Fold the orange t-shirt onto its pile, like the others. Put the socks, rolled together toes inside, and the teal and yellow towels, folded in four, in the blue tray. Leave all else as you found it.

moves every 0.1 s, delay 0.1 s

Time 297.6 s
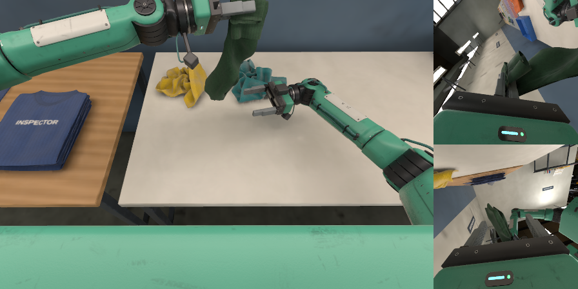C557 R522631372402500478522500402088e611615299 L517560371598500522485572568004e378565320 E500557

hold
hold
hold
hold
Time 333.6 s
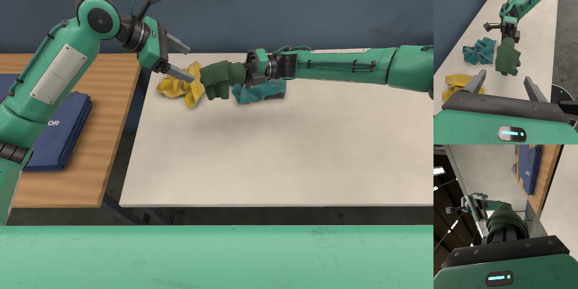C557 R498605373402500478497599512004e608565323 L480592367569569521517512402087e377602308 E500557

R501506494 L505501500490496511500
R501505498 L508504500494499513503
R500505499 L510505501496500515500
R500505499 L510505502497500515500
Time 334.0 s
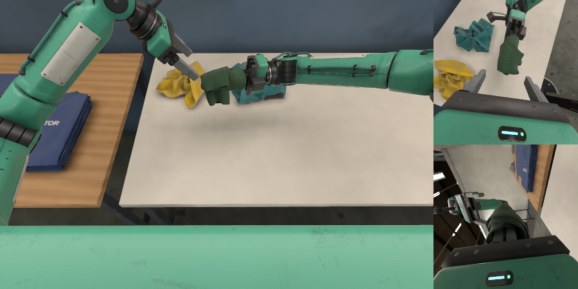C557 R498608371402500478499600506004e609565322 L482593368556582513523500403090e384595316 E500557

R500505499 L510504501497500515500
R500505499 L510504501497500515500
R499505498 L509504501496500515500
R499505498 L509504501496500515503e524476518
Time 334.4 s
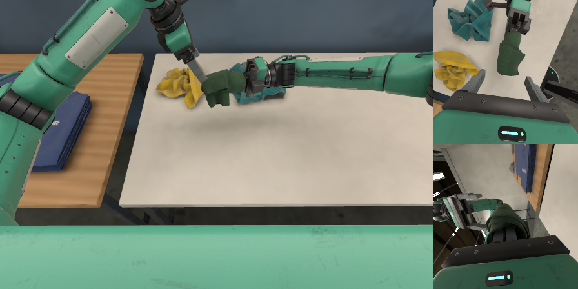C557 R498611371402500478499600506004e608567323 L486596369536593509523500403090e393587324 E500557

R500504499e495504503 L510504501497500515500e521469517
R500504499e495502503 L509503501497500515500e522466515
R499503499 L509502501496500515500e525467513
R500505498 L508502500497500514500e526471511
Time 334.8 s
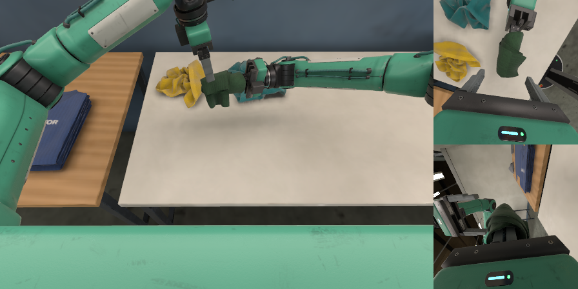C557 R498611371402500478499600506004e607567323 L490597370514599503522500403093e403574331 E500557

L505501500498500509500e516481506
R500500499 L501500499e506494502
hold
hold
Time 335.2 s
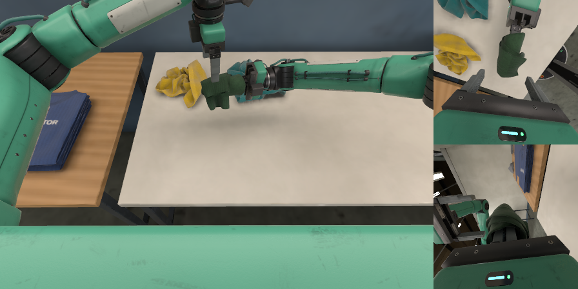C557 R498613371402500478499600506004e607568323 L492597370500600500523500403093e409565334 E500557

hold
hold
hold
L500500499
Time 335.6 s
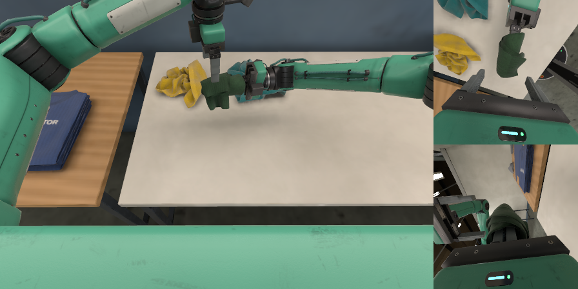C557 R498613371402500478499600506004e607568323 L492597370500600500523500403093e409565334 E500557

hold
hold
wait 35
L499501498
L500510498e497499499
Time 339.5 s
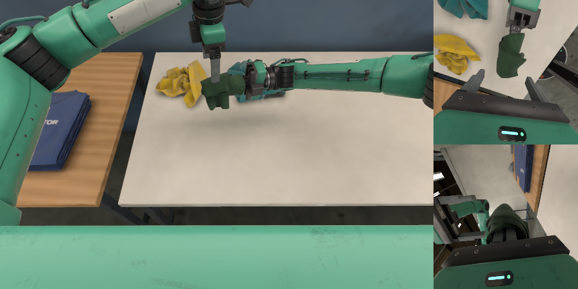C557 R498613371402500478499600506004e607568323 L493598370500600500523500403093e409565334 E500557

L501520498e496497499
L500525498e497503499
L500526498
L500526498
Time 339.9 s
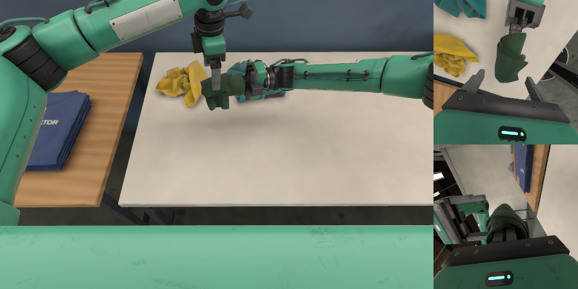C557 R498613371402500478499600506004e607568323 L493605370500600500522500403093e408566334 E500557

L501526498
L501525498
L501523498500500500462
L500514500
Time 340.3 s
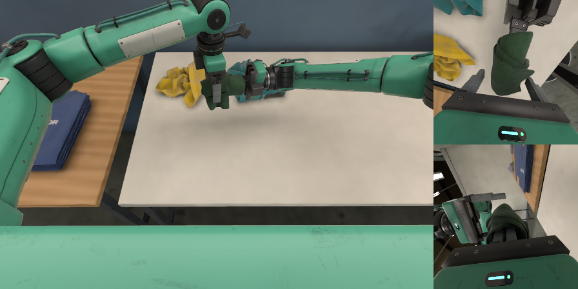C557 R498613371402500478499600506004e607568323 L494617369500600500522500403093e408572333 E500557

L499504502
L498499502
hold
L499499499
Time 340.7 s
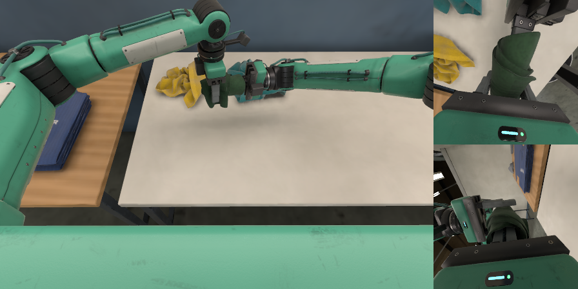C557 R498613371402500478499600506004e607568323 L494621370500600500522500403055e408574333 E500557

hold
hold
hold
hold
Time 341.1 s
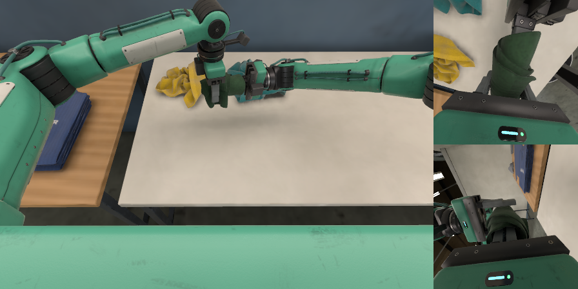C557 R498613371402500478499600506004e607568323 L494621370500600500522500403055e408574333 E500557

hold
L499498499
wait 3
R499499499500500500514
hold
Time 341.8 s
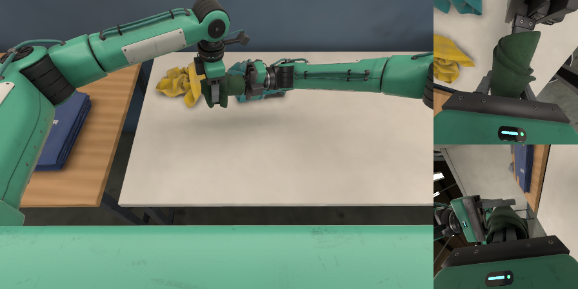C557 R498613371402500478499600506004e607568323 L493621370500600500522500403055e408574333 E500557

hold
hold
hold
hold
L499499499501500500493
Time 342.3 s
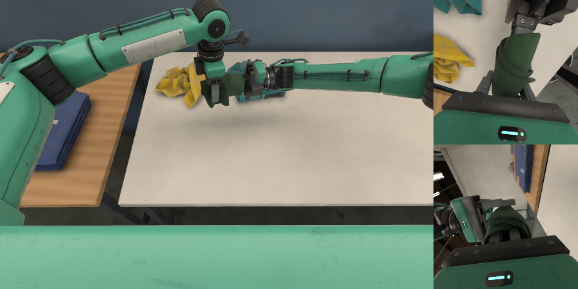C557 R498613371402500478499600506014e607568323 L493621370500600500523500403055e408574333 E500557

hold
L499499499500500500493
R500499498 L500499499500500500493
L500499499500500500493
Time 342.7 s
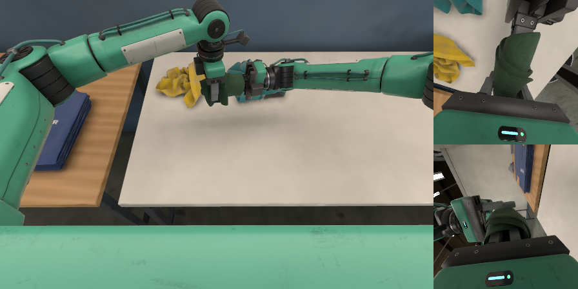C557 R498613371402500478499600506014e607568323 L493620370500600500522500403042e408574333 E500557

L499499499500500500493
L499499499500500500493
hold
L499499500500500500493
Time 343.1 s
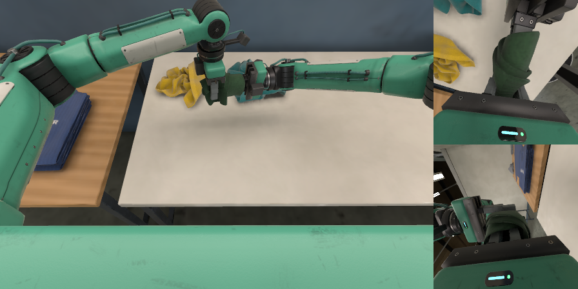C557 R498613371402500478499600506014e607568323 L493620370500600500522500402033e408574333 E500557

hold
hold
L500499500501500500493
hold
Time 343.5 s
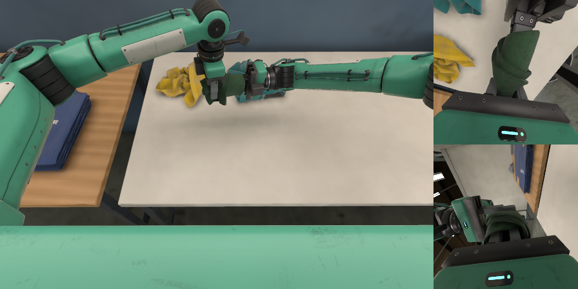C557 R498613371402500479499600507014e607568323 L493621370500600499522500402026e408574333 E500557

L500499500501499500493
hold
hold
hold
R497499497499499500497 L500499500500500499493
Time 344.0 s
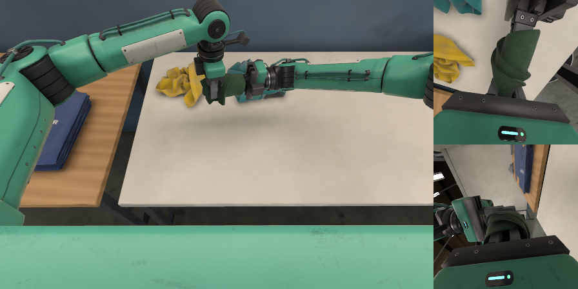C557 R498613372402500479499600507014e607568323 L493621370500600500522500402024e408574333 E500557

L500499500500500499504
L500499500501500500504
hold
R498499497 L501499499501499500504
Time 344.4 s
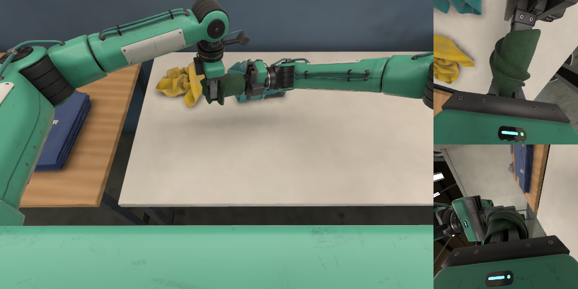C557 R498613372402500478499600506011e607568323 L493621370500600500522500402022e408574333 E500557

R501499498
R503499498 L500499500
R505499499500500500503 L500499500500500500504
R506499500
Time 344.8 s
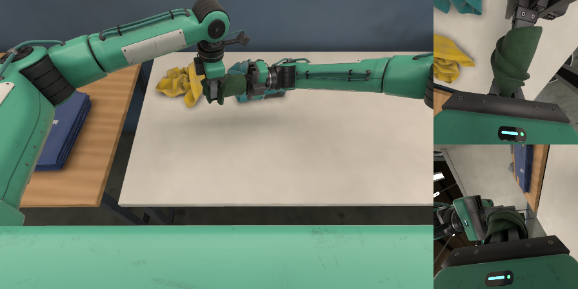C557 R499613372402500478499600506010e607568323 L493621370500600500522500403019e408574333 E500557

R507499500 L499499499501500500504
R508499501
R509499501 L498499499500500500504
R508500501
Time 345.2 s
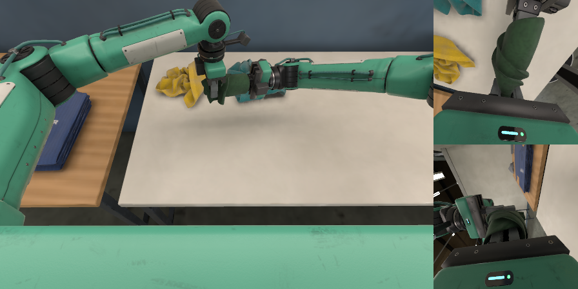C557 R502613372402500478499600506012e609567322 L494621370500600500522500402015e408574333 E500557

R507500501 L497499499500499500504
hold
L496499499501500500504
hold
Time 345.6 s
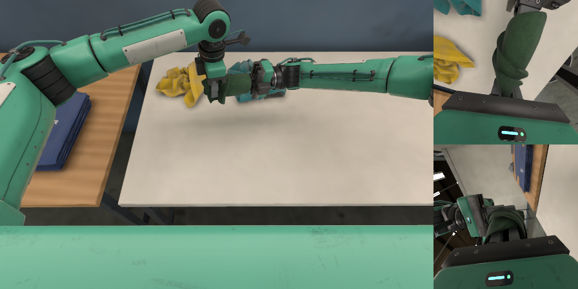C557 R503613372402500478499600506012e609567322 L494621370501600500522500403014e408574333 E500557

hold
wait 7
R503500500508500502500
R503500500516500504494
R503500500519500504494
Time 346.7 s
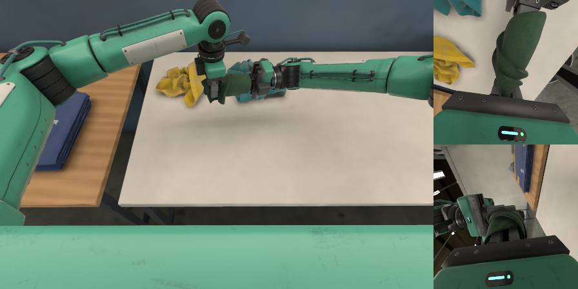C557 R503613372403500478497599511012e609568322 L494621370501600500522500402014e408574333 E500557

R503500500520501504505
R502499500520501504507
R502499500519500504496
R502499500520500504500
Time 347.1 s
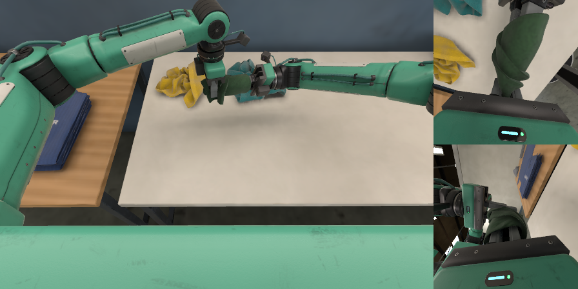C557 R503613372402500478491592539011e611571320 L494621370501600500522500402014e408574333 E500557

R501499499520500504500 L498499499500500500504
R501500499520500505500e499507499
R500500499520500505500
R500499499519500504500
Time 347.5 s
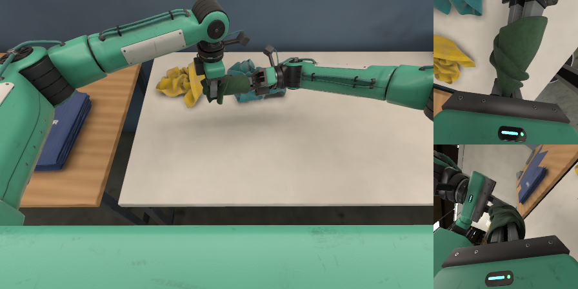C557 R504613372403500478485576564009e612574319 L493621370500600501522500402013e408574333 E500557

R500499499518500504500
R500499499511500503500
R500499499504501501500
hold
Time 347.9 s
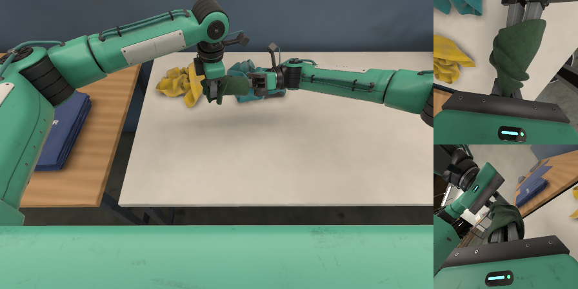C557 R504613372403500477481558580009e612577318 L493621370500600501522500402013e407574333 E500557

hold
hold
R501499500503500500500
R503499500506500501500
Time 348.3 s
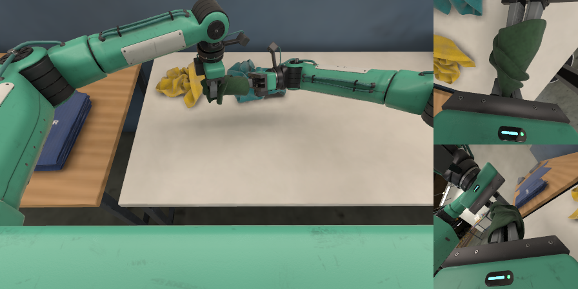C557 R504613373402500478482557580009e612577318 L493621370500600501522500402013e407574333 E500557

R505499500506500502500
R505499500506500502500
R505499500507500501500
R504499500507500501500
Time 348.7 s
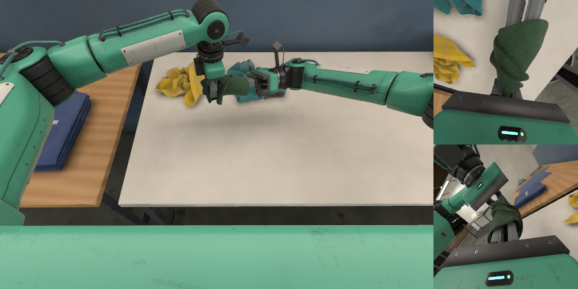C557 R506613373402500478481548585009e613577317 L493621370500600500522500402013e407574333 E500557

R504499500506500502500
R504499500506500502500
R505499500507500501500
R505499500507500501500
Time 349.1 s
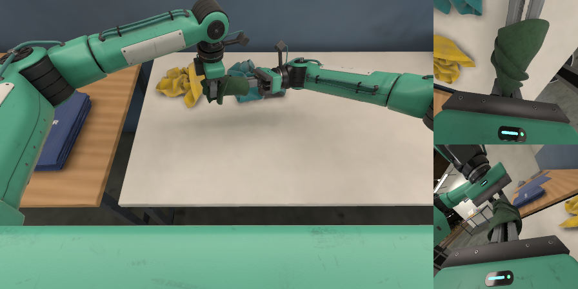C557 R508613374402500478480539590009e614578317 L493621370500600500522500402013e407574332 E500557

R504499499507500501500
R503499499506500502500
R504499500506500502500
R504499500506500501500
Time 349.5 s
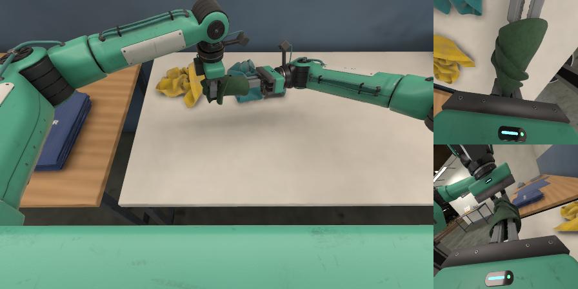C557 R510613374402500478479530593009e615579316 L493621370500600500522500402013e407574333 E500557

hold
R500499498501500500500
hold
R499499499
hold
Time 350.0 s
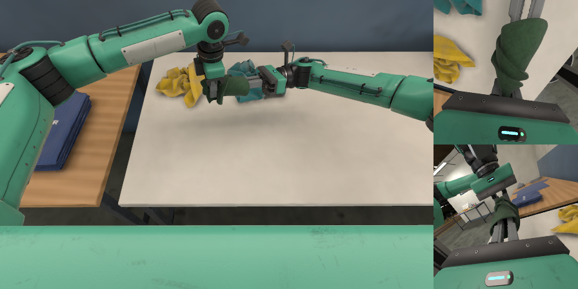C557 R511613374402500478479526594009e616580315 L493621370500600500522500402013e407574333 E500557

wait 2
R503499500502500501500
R506499500503500501500
R508499501503500500500
R508498501503500500500
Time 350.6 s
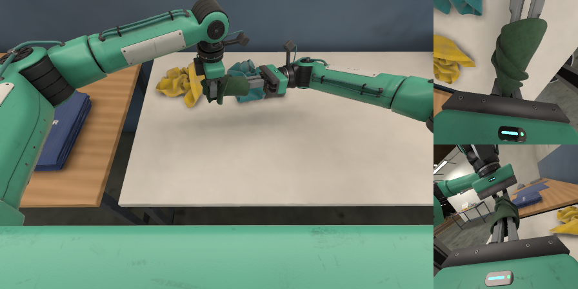C557 R513613374402500478479523595009e616580315 L493621370500600500522500402013e407574332 E500557

R508499501504500501500
R508499500504500501500
R507499500503500501500
R508499501503500501500
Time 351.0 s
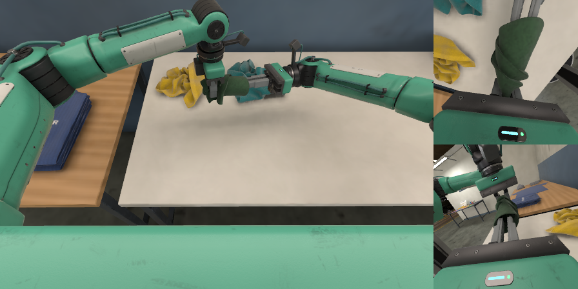C557 R517613375402500478479518596009e617580314 L493621370500600500522500402013e407574332 E500557

R511499502503500500500e499498502
R514499503503500500500
R515499503504500501500
R515499502503500501500
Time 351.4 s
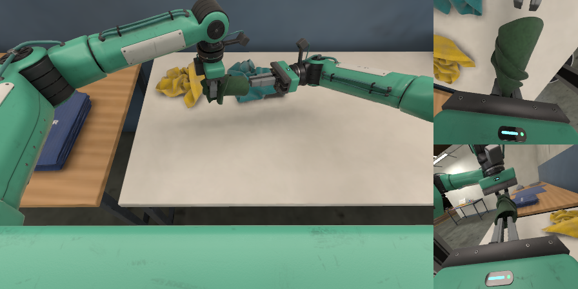C557 R522613377402500478478513597009e619579313 L493621370500600500522500402013e407574333 E500557

R509499501502500500500
hold
hold
hold
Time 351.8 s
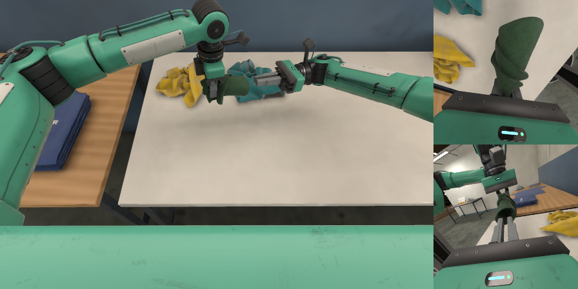C557 R526613378402500478478510597009e620579312 L493621370500600500522500402013e407574333 E500557

hold
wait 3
R497499498503500501527
R495500498505500501540
R495500498506500501540
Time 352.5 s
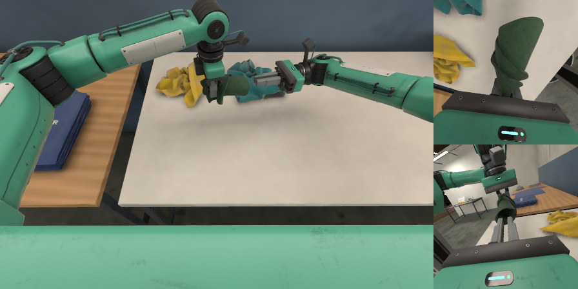C557 R525613377402500478478509597019e620580312 L493621370500600500522500402013e407574333 E500557

R496499498507500502540
R496500498507500502531
R494500497506500501500
R487500496504500500500
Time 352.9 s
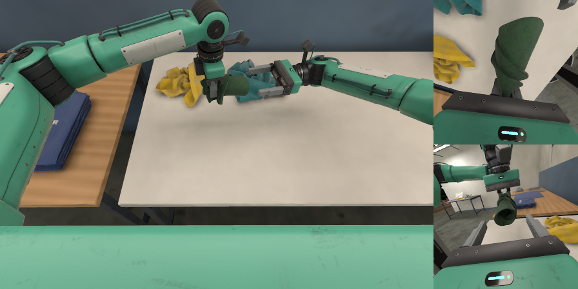C557 R524614377402500478478499598091e619581312 L493621370500600500522500402013e407574333 E500557

R479499494502500500500
R475499493
R475499493
R476499493501500500500
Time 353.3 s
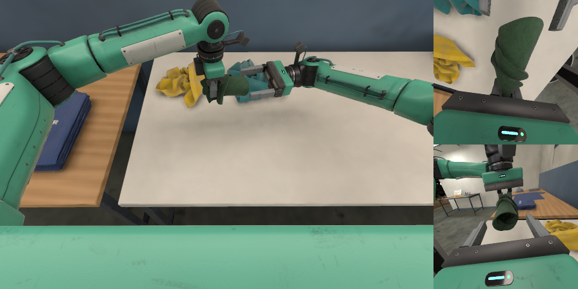C557 R516614375402500478478495597091e617582313 L493621370500600500522500402013e407574333 E500557

R476499493
R476499494e488501508
R476498494e488501508
R482498495501500500500e491501506
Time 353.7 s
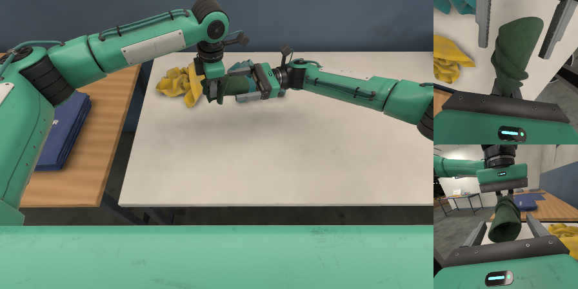C557 R506614373402500478478494597091e614583316 L493621370500600500522500402013e407574333 E500557

R488499496
R491499496 L500498499
R491499496
R491499497
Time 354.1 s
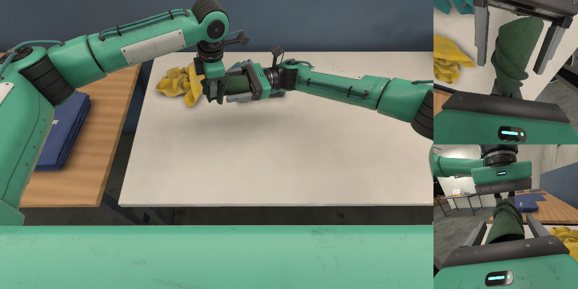C557 R500614372403500478478493597091e612583317 L493621370500600500522500402013e408574333 E500557

R491499497
R491500497
R491499497
R491499497
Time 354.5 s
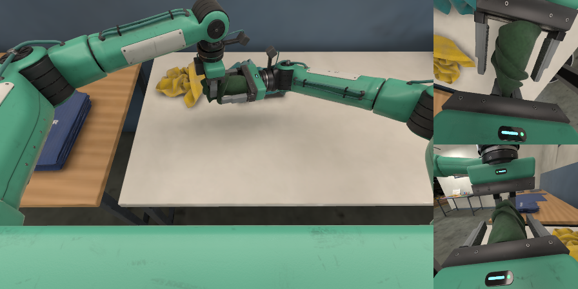C557 R496614371403500478478494597091e610584318 L493621370500600500522500402013e408574333 E500557

R492499497
R495499497
hold
hold
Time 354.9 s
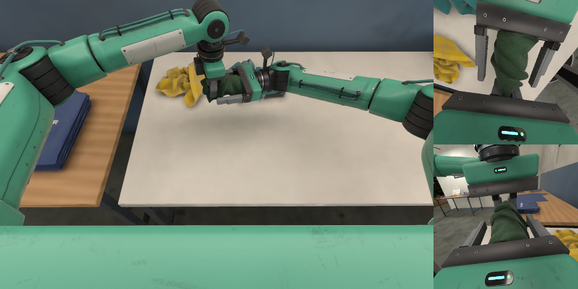C557 R493614370403500478478494597091e609584319 L493621370500600500522500402013e408574333 E500557

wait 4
R500499499
hold
hold
hold
R514499502
R529499506
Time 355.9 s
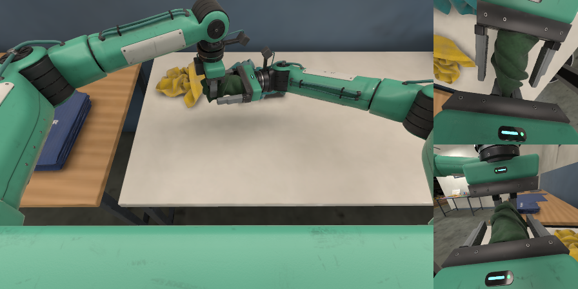C557 R494614370402500478478494597091e609584319 L493621370500600500522500402013e408574333 E500557

R537499508
R536499507
R534499507
R534499507
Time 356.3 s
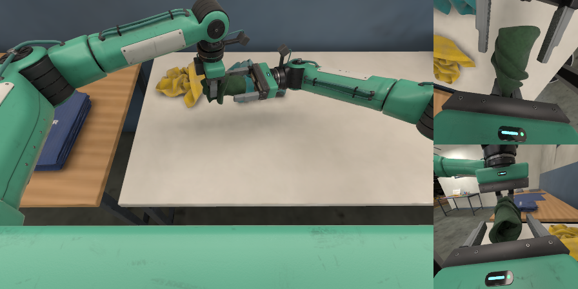C557 R508614373402500478478494597091e614583315 L493621370500600500522500402013e407574333 E500557

R534499507
R534499507e506495496
R534499507
R532498506
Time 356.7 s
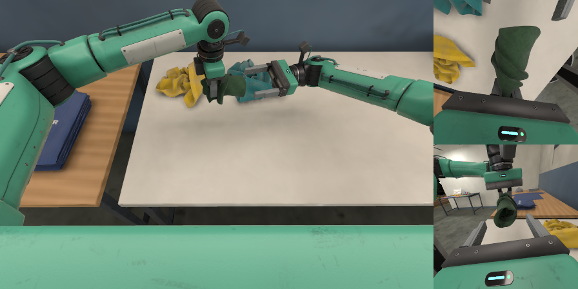C557 R523614377402500478478494597091e619581312 L493621370500600500522500402013e407574333 E500557

R519500503
R505499500
hold
hold
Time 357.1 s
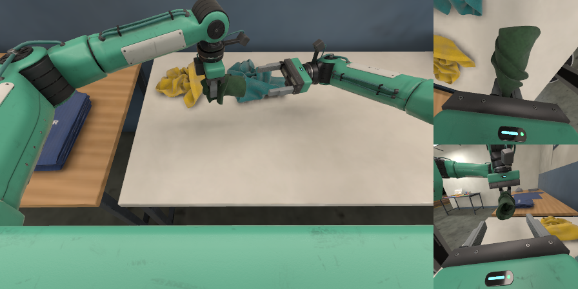C557 R532614379403500478478494597091e621581311 L493621370500600500522500402013e407574333 E500557

R499499499
hold
R502500497504500499497
R508500493511500497497
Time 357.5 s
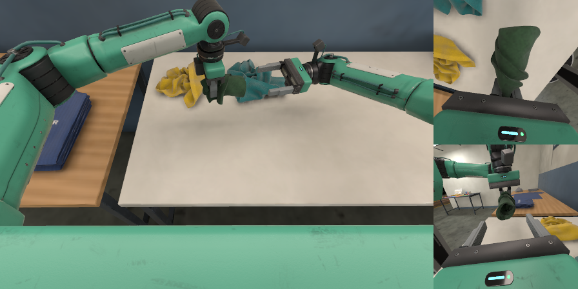C557 R532614379403500478478493597090e621581311 L493621370500600500522500402013e407574333 E500557

R512499491516499495500
R514499490517498494500
R513500491517498494500
R513501491517498494500
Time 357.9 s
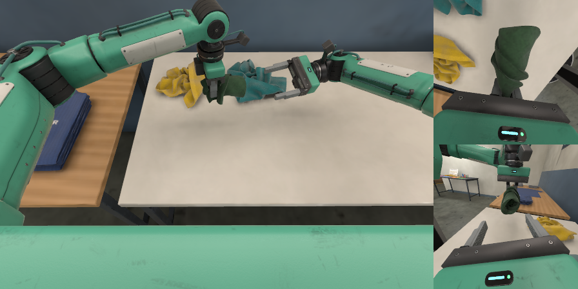C557 R538615376403513478475473593088e626578307 L493621370500600500522500402013e407574333 E500557

R513500491517497494496
R513500491517496494500
R513500491517496494500
R513500491517496494500
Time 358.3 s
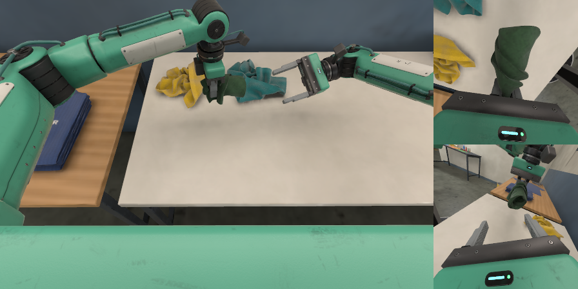C557 R544615372406527478468453582084e631574303 L493621370500600500522500402013e407574333 E500557

R512500491517495494497e507491494
R512500492516494494500e506490495
R512500492516493494500e506490494
R512500492516493494500
